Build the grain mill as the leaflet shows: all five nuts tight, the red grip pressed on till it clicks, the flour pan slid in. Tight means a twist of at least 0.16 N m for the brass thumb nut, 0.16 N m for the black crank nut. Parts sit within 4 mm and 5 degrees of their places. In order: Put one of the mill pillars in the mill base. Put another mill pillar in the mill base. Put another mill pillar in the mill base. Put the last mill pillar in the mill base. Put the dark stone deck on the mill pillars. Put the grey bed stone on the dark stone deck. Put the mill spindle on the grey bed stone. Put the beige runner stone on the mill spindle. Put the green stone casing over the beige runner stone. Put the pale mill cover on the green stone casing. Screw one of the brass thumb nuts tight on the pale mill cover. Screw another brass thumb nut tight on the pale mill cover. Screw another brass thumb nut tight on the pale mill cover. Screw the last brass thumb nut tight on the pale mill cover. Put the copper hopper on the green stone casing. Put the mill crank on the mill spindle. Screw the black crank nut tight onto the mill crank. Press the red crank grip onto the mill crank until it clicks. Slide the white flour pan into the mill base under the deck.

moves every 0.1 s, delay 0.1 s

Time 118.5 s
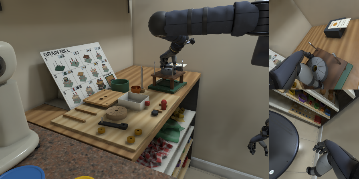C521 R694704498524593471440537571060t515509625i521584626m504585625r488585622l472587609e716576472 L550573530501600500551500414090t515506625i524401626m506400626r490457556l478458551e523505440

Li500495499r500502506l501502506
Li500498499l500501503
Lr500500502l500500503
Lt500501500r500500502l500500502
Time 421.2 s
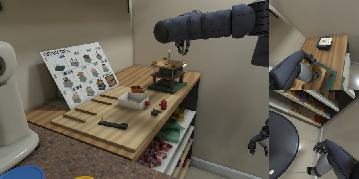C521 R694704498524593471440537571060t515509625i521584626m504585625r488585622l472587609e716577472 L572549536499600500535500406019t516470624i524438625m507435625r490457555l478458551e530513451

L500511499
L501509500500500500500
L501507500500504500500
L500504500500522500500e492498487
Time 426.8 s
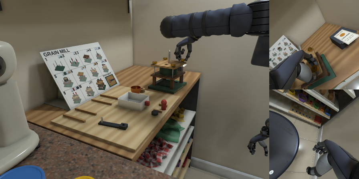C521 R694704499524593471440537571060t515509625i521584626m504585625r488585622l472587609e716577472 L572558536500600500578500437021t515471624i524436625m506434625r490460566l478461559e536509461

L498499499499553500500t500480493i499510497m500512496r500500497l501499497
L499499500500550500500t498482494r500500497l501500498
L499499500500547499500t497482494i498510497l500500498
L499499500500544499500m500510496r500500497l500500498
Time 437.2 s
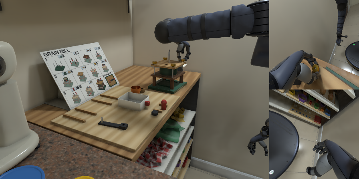C521 R694704498524593472440537571060t515509625i521584626m504585625r488585622l472587609e716577472 L571558536499600499414499449024t515472624i524435625m506433625r490458556l478458551e530512451

L501500501501459500500t501500500m500501500
L500500501501461500500
L500499500500461500500e499507496
L501499500500460500500e504526502
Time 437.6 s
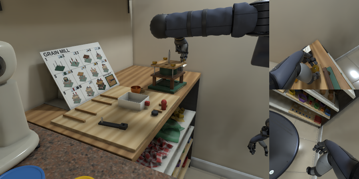C521 R694704498524593471440537571060t515509625i521584626m504585625r488585622l472587609e717577472 L571558536499600499460499408024t516473624i524435625m506434625r490458556l478458551e525506443

L501501500500454500500e509527511
L500501500500449500500
L500500501500446501500
L500499501500445501500t499499501i499502501m500502501r500501510l501503508e523497538
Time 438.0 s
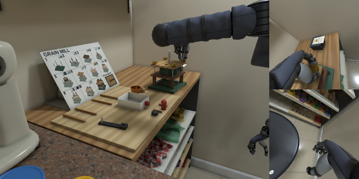C521 R694704498524593471440537571060t515509625i521584626m504585625r488585622l472587609e717577472 L571558536501600499526499403024t516473624i524434625m506433625r490458556l478458551e528516448

L500500500499444501500t499498501i499503501m500504501e528495541
L500500500499449501500t499497501i499500500m500499500e528485539
L501500499499486501500t501493498i500503498m500502498r500500502e507475514
L500500499499528501500t502486496i499506498m500507497r500500497l500499498
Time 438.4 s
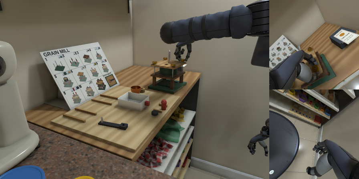C521 R694704498524593471440537571060t515509625i521584626m504585625r488585622l472587609e716577472 L571558536501600500583499444023t515473625i524435626m506435626r490460565l479461558e539513463

L498500497499550500500t502484494i499508497m500509496l501500497
L498499497500555499500t501482494i499509498m500510497
L498500499500553500500i499510497m500510496r500500497l501499498
L499499500500550500500t498481494i498511497m499511496l500500498
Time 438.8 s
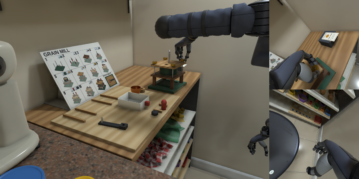C521 R694704498524593471440537571060t515509625i521584626m504585625r488585622l472587609e717577472 L572558536500600499554499416019t518469624i524436625m506434625r490460563l479461557e530509452

L499499500500547500500t498481493r500500497l500500498
L498499500500544499500r500499497l500500498
L498499500500542499500t498483494i499508497m500509497l500499498
L498499501500541499500t498484495i499508498r500499497l500499498
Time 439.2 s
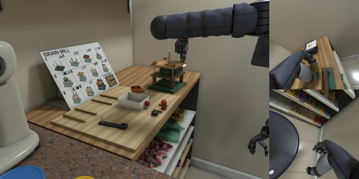C521 R694704498524593471440537571060t515509625i521584626m504585625r488585622l472587609e717577472 L572558536499600499477499403018t517469624i523438625m505435625r490460560l479461554e525508444

L498499501500541499500m501508497l500499498
L498499501500543499500t497485495i499507498r500499498e509505516
L499500502500546499500t497486496m500507498l500499499
L499500502500549499500t497487496i499506498l500499499
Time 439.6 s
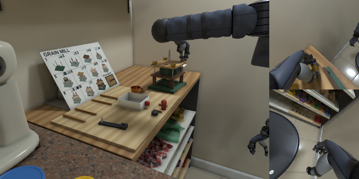C521 R694704498524593471440537571060t515509625i521584626m504585625r488585622l472587609e716577472 L571558535499600499424499434018t516470624i524438625m507435625r490459557l478459552e527511447

L500499502500553499500t497487496m499506498r499499499e528501540
L500499502500552499500t497488496i499505498
L501499502500533499500
L502499502500512499500
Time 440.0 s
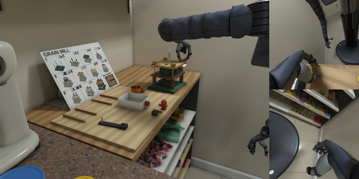C521 R694704498524593472440537571060t515509625i521584626m504585625r488585622l472587609e716577472 L571558535499600500400499494019t516470624i524438625m506435625r490458556l478458551e538512463

Lt498486496
Lt498484495i499506498m500507497
Lt499488497i499505499m500506498
Lt499496499i500502499m500502499
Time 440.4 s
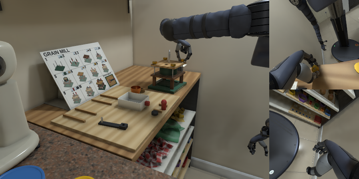C521 R694704498524593472440537571060t515509625i521584626m504585625r488585622l472587609e716577472 L571558535500600500401500513019t516470624i524438625m506435625r489457556l478458551e540512465

L502499502500501500500t500501500i500499500m500499500
Lt500502500i500498500m500498500
Lt499502500i500497500m500497500
Li500498500m500498500
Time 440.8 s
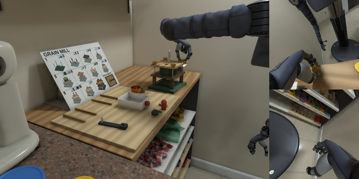C521 R694704498524593471440537571060t515509625i521584626m504585625r488585622l472587609e716577472 L571558536499600500401499514022t517473624i524437625m506434625r489457556l478458551e541512466

L501500500500496499500i500499500
L500500500500477500500
L500500500500456500500e471501464
L500500499500447500500t499498499
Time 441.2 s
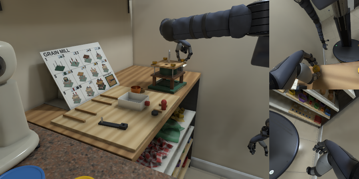C521 R694704498524593471440537571060t515509625i521584626m504585625r488585622l472587609e716577472 L571558536499600499400499500026t516475624i524435625m506432625r489457556l478458551e538512463

L500499498501446500500e473488460
L501499499501452500500t500499500
L501499500501458499500e487481478
L501500501501461499500
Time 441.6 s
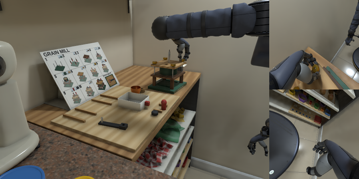C521 R694704498524593472440537571060t515509625i521584626m504585625r488585622l472587609e716577472 L571558536499600499423498436025t515473624i524435625m506432625r489457556l478458551e527508447

L500500500500462500500i500499500r500501501l500501501e496490493
L500500499500462500500t501500500e500511498
L501500500500460500500e504527504
L500500501500454500500r500500501l501500501
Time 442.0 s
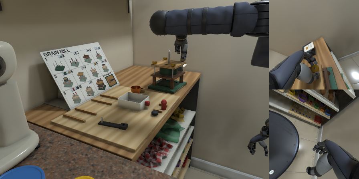C521 R694704498524593471440537571060t515509625i521584626m504585625r488585622l472587609e717577472 L571558536500600499471499404025t515473624i524434625m506432625r490458556l478459551e525506443

L500501501500449501500t500501500i500499500r500502503l501501504
L500499501500446501500
L501500500500445501500t499496500i499498500m500505500r500501508l501501507
L500500500500444501500
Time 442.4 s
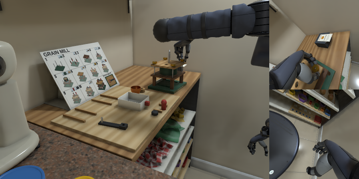C521 R694704498524593471440537571060t515509625i521584626m504585625r488585622l472587609e716577472 L571558536501600500548499413026t516474624i524433625m506432625r490460559l478460555e530512452

L500500500499454501500t499498500m500502500e527495535
L501500500499495501500t501495499i500503500m500502499e503485507
L500500500499535500500t502486496i499507499m500506497r500499498l500500497
L499500497499552500500t503482494i499509498m500509496r500500497
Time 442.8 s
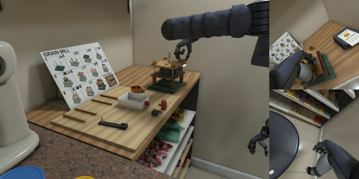C521 R694704498524593471440537571060t515509625i521584626m504585625r488585622l472587609e716577472 L572558536500600500585500447024t514472624i523432625m506433626r490460566l479461560e538511463

L498500497499554500500t501486496i499505499m500507497l501500497
L498500499499553500500t498486495i500505498m500509496r500500497l501499498
L499500500500551499500t497483494i499508498m499510496r500500497l501499498
L499499500500547499500l500500498
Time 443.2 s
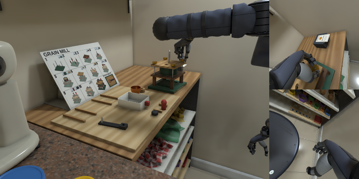C521 R694704498524593472440537571060t515509625i521584626m504585625r488585622l472587609e716577472 L572558536500600499532499405018t519468624i523436625m506434625r490460563l479461556e528510448

L499499500500544499500t497481494i499508498m500511496r500499497l500500498
L498499501500542499500t497482494l500500498
L499499501500541499500
L499499502500541499500r500499498l500499498
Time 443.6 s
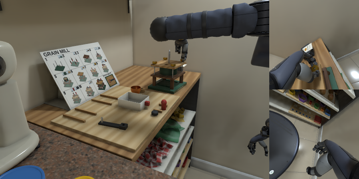C521 R694704498524593471440537571060t515509625i521584626m504585625r488585622l472587609e716577472 L572558535499600499458498409018t518469624i523437624m506435625r490459559l479460554e525510443

L499500502500543499500e511505520
L500500502500546499500
L500499502500549499500t497482493i499507498r500499498l500499499
L500499502499552499500e529498541
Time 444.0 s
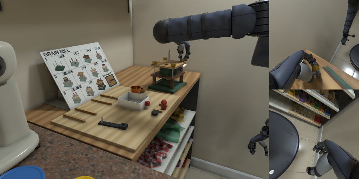C521 R694704498524593472440537571060t515509625i521584626m504585625r488585622l472587609e716577472 L571558535499600499412499453018t517469624i523437624m507435625r490458557l478459552e530513451

L501499502499548499500t497488496i499504499m499507498r500499499
L502499502500529499500t499497500i500501500m500502500r500500501l500501500
L502499501500510499500t500501500i500499500m500499500r500501501l500501501
Lt499502500i500498500m500497500
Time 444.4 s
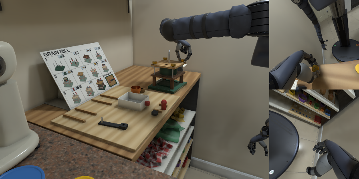C521 R694704498524593471440537571060t515509625i521584626m504585625r488585622l472587609e717577471 L571558536499600500401499513019t518470624i523437625m506435625r490457556l478458551e540512465

hold
hold
L501500501500493500500m501500500
L501500500500473500500t499499500i500501500m500501500
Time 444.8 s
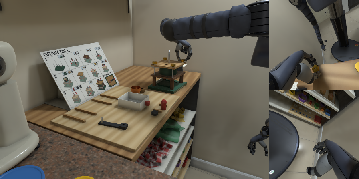C521 R694704498524593471440537571060t515509625i521584626m504585625r488585622l472587609e717577471 L571558536500600500401500514024t518472624i523435625m506433625r490458557l478459552e541512466

L500500499500454500500t499498500e470502461
L499500499500447500500
L500499499501448500500t501497499
L501499500501453499500t501497499e482488471
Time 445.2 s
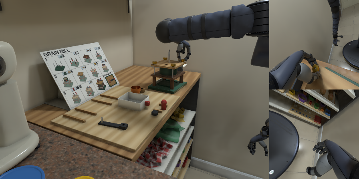C521 R694704498524593471440537571060t515509625i521584626m504585625r488585622l472587609e716577472 L571558536499600499409498458024t516473624i524435625m506433625r490458557l478459552e531513453

L501499501501458499500
L501499500500460500500
L501500500500461500500e497498494
L500500500501461500500t501497499e501513499
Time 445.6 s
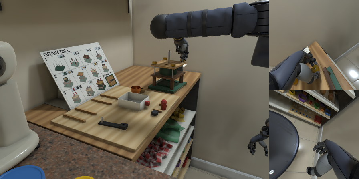C521 R694704498524593471440537571060t515509625i521584626m504585625r488585622l472587609e717577471 L571558536499600499454499411023t517472624i524435625m506433625r490458557l478459552e525507444

L500500500500458500500i499502499
L500500501500454500500
L500500501500451501500
L500500501500448501500t501499500
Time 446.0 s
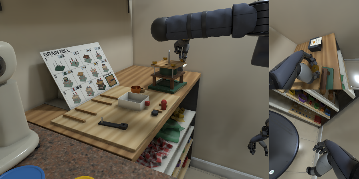C521 R694704498524593471440537571060t515509625i521584626m504585625r488585622l472587609e716577472 L571558536500600499515499401022t517471623i523435624m506433625r490458557l478459552e527510446

L499500500500446500500t498498500i500499500m500503499r500501509l501502508e525502538
L499500500500445500500t499490498i500503500m500507498r500501507l501502506
L500500500499458501500t500483495i499507498m499509496r500500502l501500502e524491532
L501500500499499501500t502481494i499509498m499508497
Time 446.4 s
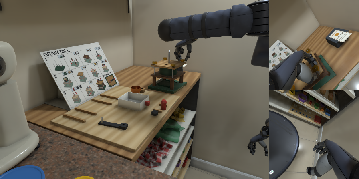C521 R694704498524593471440537571060t515509625i521584626m504585625r488585622l472587609e716577472 L571558536501600500581499441022t516471624i523434625m506434625r490460563l478461557e537512461

L500500500499537500500t504481494i499509497
L499500499500553499500r500500497l501499498
L499500499500555499500t503480493i499511497m501509497l500499498
L500500500500553500500m501508498r500499497
